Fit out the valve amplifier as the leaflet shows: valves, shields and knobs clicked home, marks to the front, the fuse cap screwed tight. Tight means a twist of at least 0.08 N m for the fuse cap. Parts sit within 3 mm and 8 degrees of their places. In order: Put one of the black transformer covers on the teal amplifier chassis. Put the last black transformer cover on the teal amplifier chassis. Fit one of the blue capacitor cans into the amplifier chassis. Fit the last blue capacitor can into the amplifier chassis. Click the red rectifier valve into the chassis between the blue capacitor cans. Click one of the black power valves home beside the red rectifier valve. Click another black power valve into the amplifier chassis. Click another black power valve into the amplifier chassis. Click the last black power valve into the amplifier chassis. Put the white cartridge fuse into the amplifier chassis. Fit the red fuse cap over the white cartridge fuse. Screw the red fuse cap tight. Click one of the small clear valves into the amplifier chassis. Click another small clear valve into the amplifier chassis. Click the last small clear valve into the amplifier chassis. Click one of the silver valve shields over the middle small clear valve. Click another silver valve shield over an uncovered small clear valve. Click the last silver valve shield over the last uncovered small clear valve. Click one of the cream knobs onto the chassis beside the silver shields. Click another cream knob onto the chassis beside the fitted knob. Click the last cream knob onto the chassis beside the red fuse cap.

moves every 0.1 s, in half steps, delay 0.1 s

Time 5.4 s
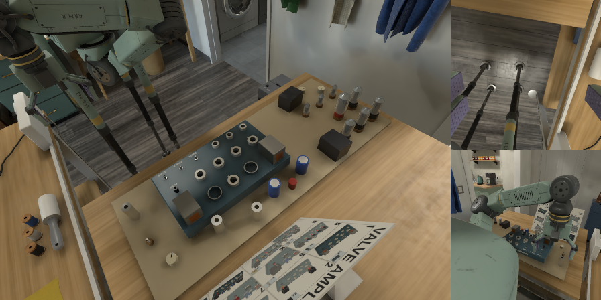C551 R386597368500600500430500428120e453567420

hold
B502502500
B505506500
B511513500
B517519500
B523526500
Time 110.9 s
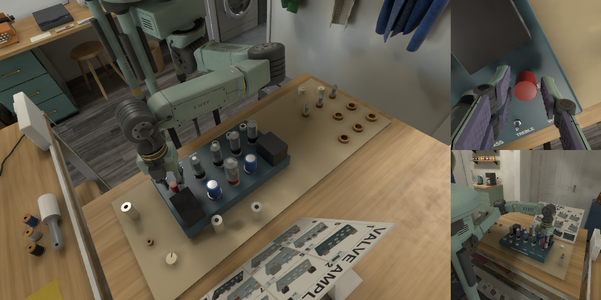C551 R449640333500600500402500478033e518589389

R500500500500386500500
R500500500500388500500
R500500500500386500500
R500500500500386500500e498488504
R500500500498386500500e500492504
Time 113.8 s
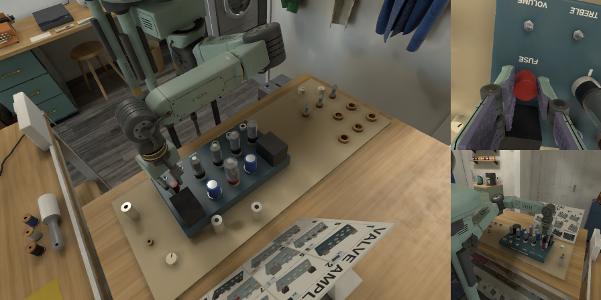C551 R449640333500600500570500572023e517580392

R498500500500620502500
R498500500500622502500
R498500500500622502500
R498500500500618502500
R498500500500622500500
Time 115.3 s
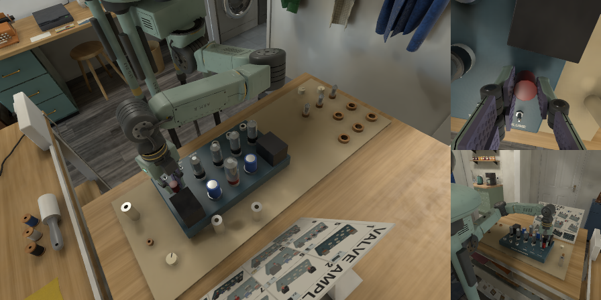C551 R449640333500600500430500429023e518593389

R500500500500620500500e498496500
R500500500500620500500e498488502
R500500498500622500500
R500500498500620500500
R500500498500614500500
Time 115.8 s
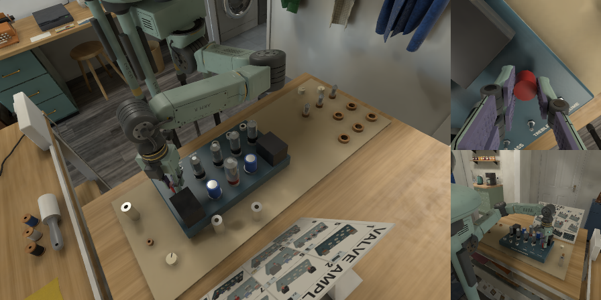C551 R449640333500600500404500527023e518594388

R500500498498570500500
R500500498498530500500
hold
hold
R500500498500500500510
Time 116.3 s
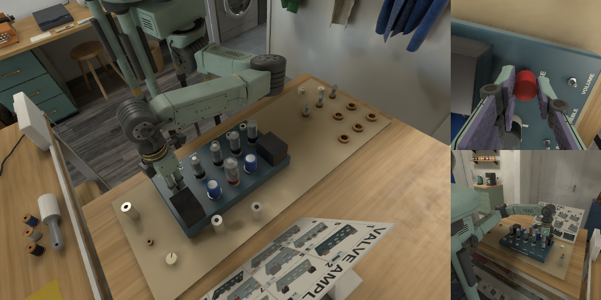C551 R449640333500600500424500565023e518597388

hold
hold
hold
R500500500498490500500
R500500500500450500500
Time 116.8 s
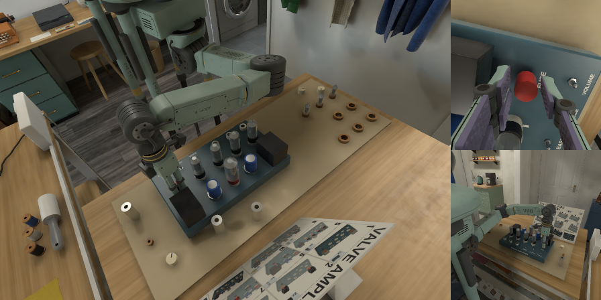C551 R449640332500600500423500564033e518597387

R500500500500404500500
R500498500500380500500
R500500500500376500500
R500500500500374500500
R500500500500374500500
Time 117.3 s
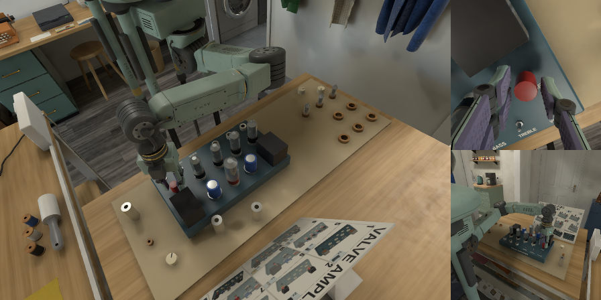C551 R449640332500600500402500480033e518592389

R500500500500376500500
R500500500500374500500
R500500500500372500500
R500498500500374500500
R500500500500374502500
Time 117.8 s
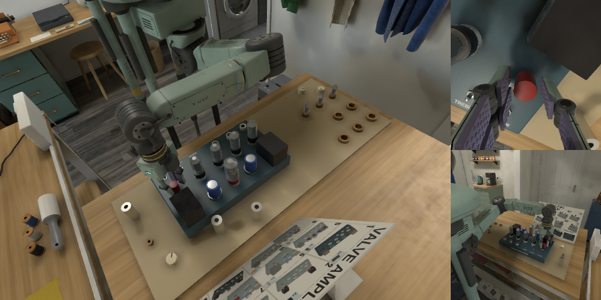C551 R449640333500600500474500403033e517585391

R500500500500374502500e500494502
R500500500500376500500
R500500500500372500500e500504498
R502498500500372500500e500502500
R500500500500374500500e500502500
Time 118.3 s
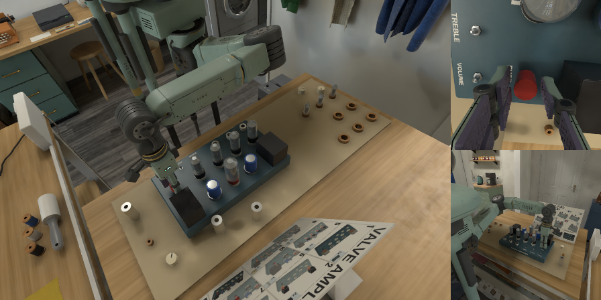C551 R449640333500600500575500434033e517581392

R502500500500372500500e498502498
R500500500500374500500
R500500500500374500500e500504498
R500500500500378500500e500502498
R500502500500406500500
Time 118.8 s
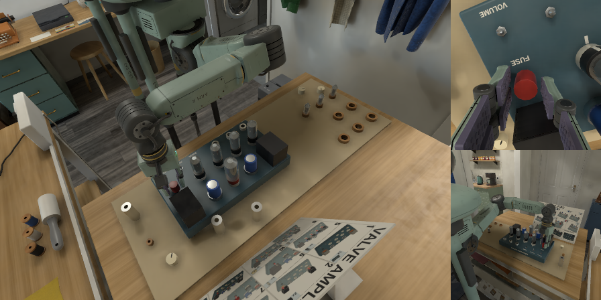C551 R449640332500600500596500529033e517581392

R500500500500436500486
R500500502500468500500
R500500500500488500500
R500500500
hold
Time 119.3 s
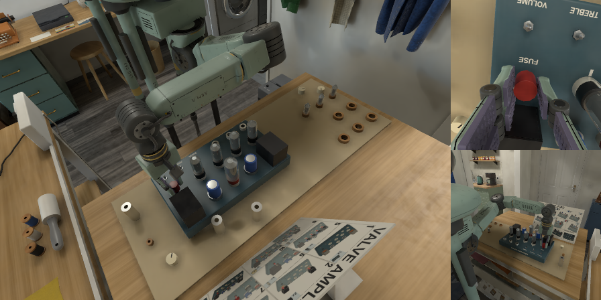C551 R449640333500600500569500573024e517579393

hold
R500500500500502500495
hold
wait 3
R498500500500546500500
R498500500500592500500
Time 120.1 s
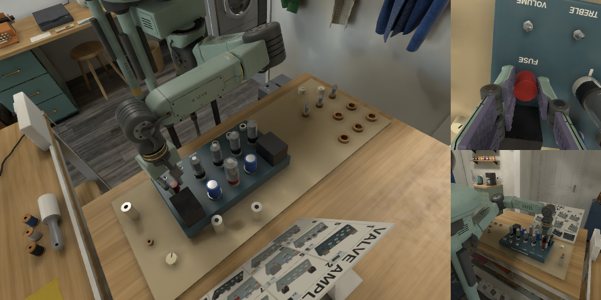C551 R449640333500600500569500572023e517579392

R500500500500616502500
R500500500500620502500
R498500500500618500500e505536490
R498500500500620500500
R498500500500618500500
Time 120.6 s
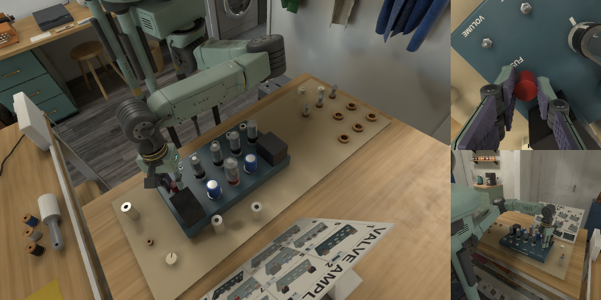C551 R449640333501600500599499486023e518587390

R500500500502620502500
R500500500502620500500
R500500500500620500500
R500500500500620500500e500506498
R500500500500618500500e498494500
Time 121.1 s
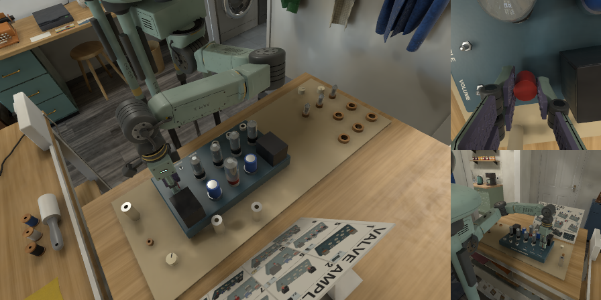C551 R449640332501600500537500407023e518593388

R500500500502620500500
R500500500502620500500
R500500500500618500500e498496500
R500500500500618500500
R500500500500620500500
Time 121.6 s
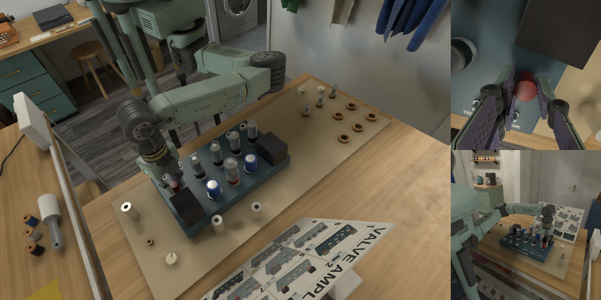C551 R449640333500600500438500422023e518594388

R500500500500620500500e498508496
R500500500500618500500e498484502
R500500500500618500500
R500500500500620500500
R500500500500612500500
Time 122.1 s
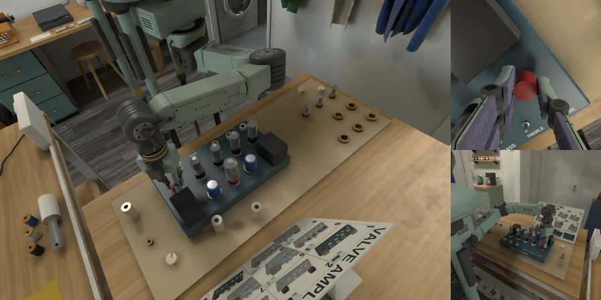C551 R449640333500600500401500516023e518594389

R500500500500574500500
hold
hold
R500500498498500500500
hold
hold
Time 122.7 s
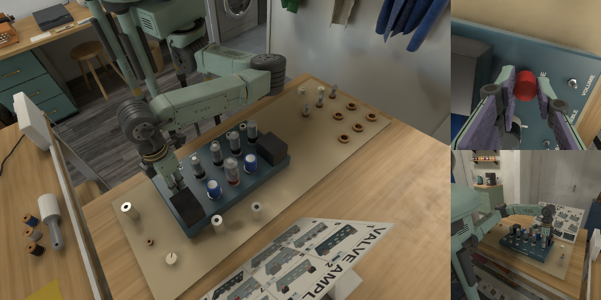C551 R449640333500600500423500564023e518597388

R500500498500500500510
hold
hold
hold
R500498502500492500500
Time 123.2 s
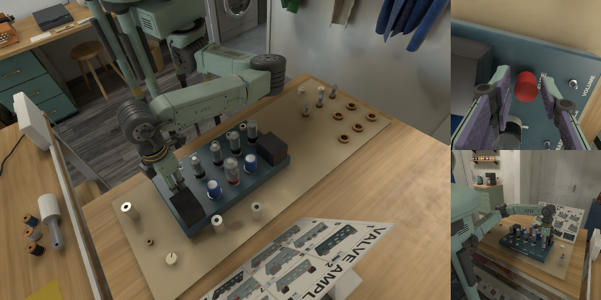C551 R449640332500600500423500564033e518597388

R500500500500454500500
R500500500500414500500
R500500500500392500500
R500500500500384500500
R500500500500386500500
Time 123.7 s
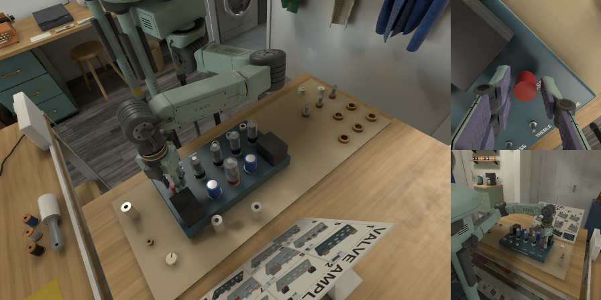C551 R449640333500600500400500510033e518594388

R500500500500382500500
R500500500500386500500
R500500500500386500500
R500500500500384500500
R500500500500384500500
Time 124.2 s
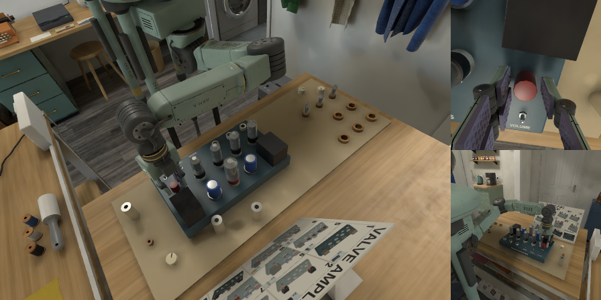C551 R449640333500600500440500420033e518587390

R500498500500384500500
R500500500500384500500e497482506
R500500500500384500500e500496502
R500500500500384500500
R500500500500386500500e502504500
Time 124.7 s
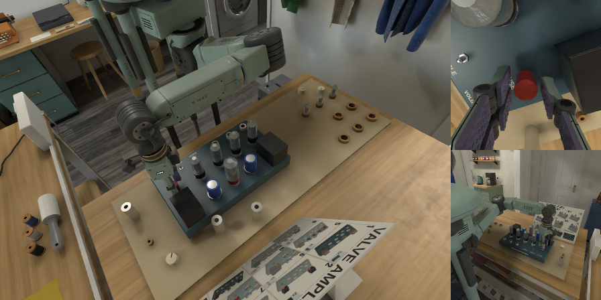C551 R449640333500600500536500407033e517582392

R502498500500384500500
R502500500500386500500e502500502
R502500498500384500500e502504500
R498500500500384500500
R500500500500386500500e500500500
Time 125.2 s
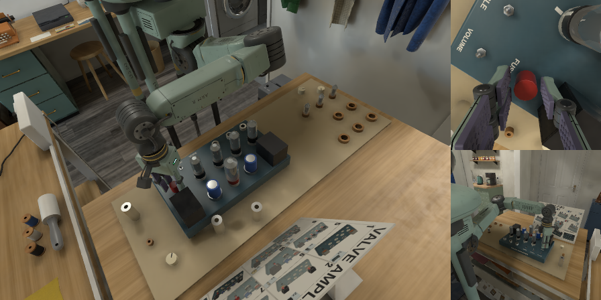C551 R449640332500600500598500482033e517582392

R500500500500384500500e502506498
R500502500500388500500
R500500500500412500500e498494502
R500498502500438500486e502514496
R500500500500466500500
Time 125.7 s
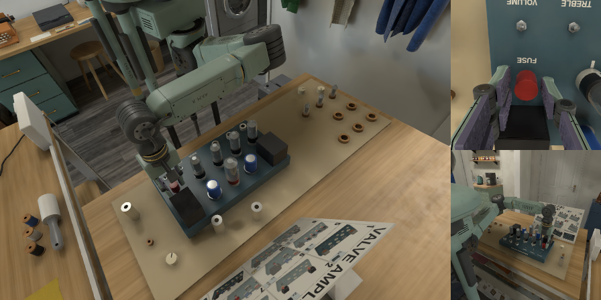C551 R449640333500600500575500566033e517580392

hold
R498500500
hold
hold
R498500500500502500495
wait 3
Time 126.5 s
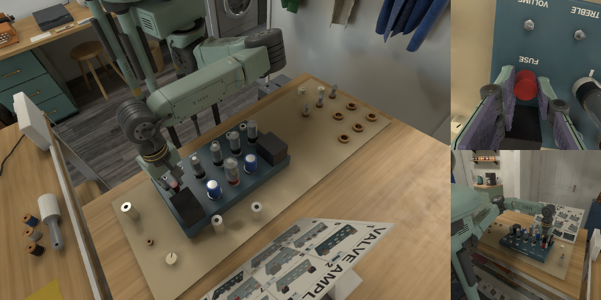C551 R449640332500600500568500573023e517583392

hold
R498500500500546500500
R498500500500592500500e507532493
R498500500500614502500
R498500500500620502500
R498500500500620500500
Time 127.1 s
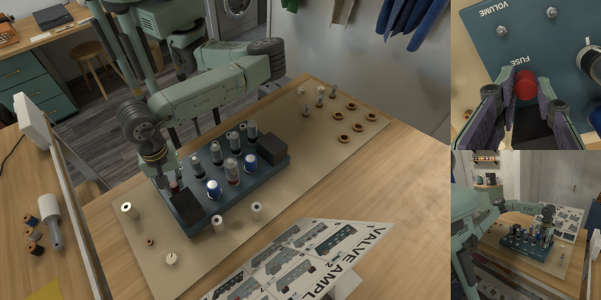C551 R449640332500600500598500521023e518587390

R498500502500618500500
R500500502500616502500
R500500502500618502500
R500500500502620500500
R500500500502616500500e500500500
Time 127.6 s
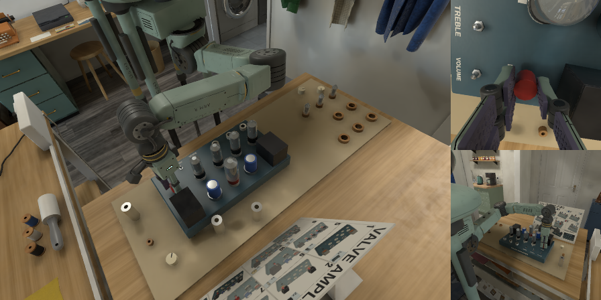C551 R449640332500600499567500426023e518593389

R500500500500618500500
R502500500500616500500
R502500500500618500500e500500500
R502500500500612500500e500484504
R502500498500588500500
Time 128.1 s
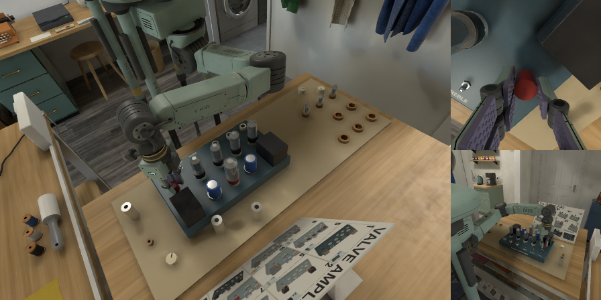C551 R449641333500600500470500405023e518595388

R502500498500556500500
R502500498500540498500
R502500498500538498500
R502500498500538500500
R502500498500538500500
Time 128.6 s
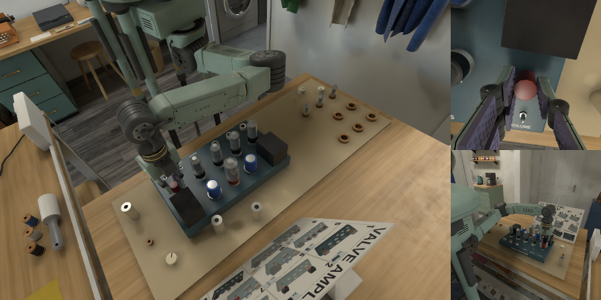C551 R449641333500600500429500430023e518595388

R502500498500536500500
R502500498500536500500
R500498498498536500500e498486502
R500498498498538500500e499476506
R500498498498538500500
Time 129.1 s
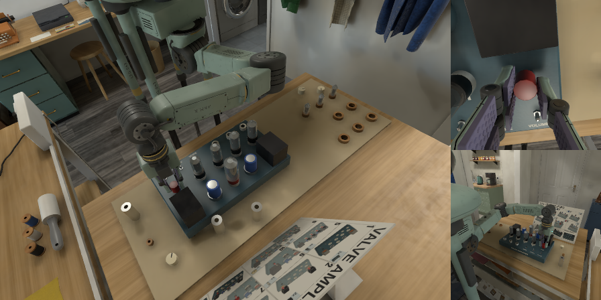C551 R449641333500600500411500454023e518595388

R502498498500538500500
R500498496500538500500
R500498498500536498500
R500498498498528498500
R500498498498520500500
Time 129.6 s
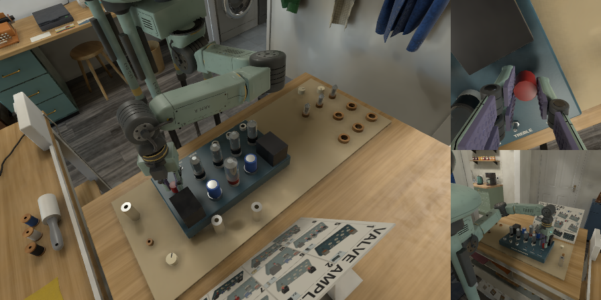C551 R449641333500600500401500488023e518595388

R500498498500514500500
R500498498500512500500
R500498498500512500500
R500498498500514500500
R500500500500498500500
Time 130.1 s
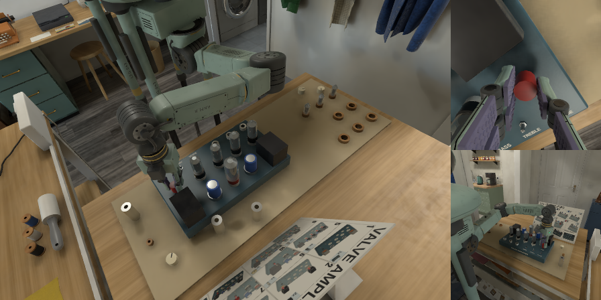C551 R449641333500600501400500500023e518595388

hold
hold
hold
hold
R500500500500508500500
R500500498500518500500
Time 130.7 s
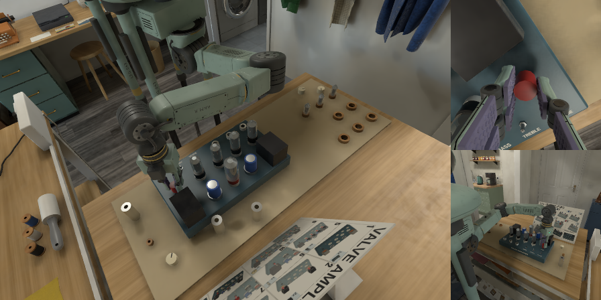C551 R449641333500600501400500499023e518595388

R500500498500524500500
R500500498498524500500
R500500498498518500500
hold
hold
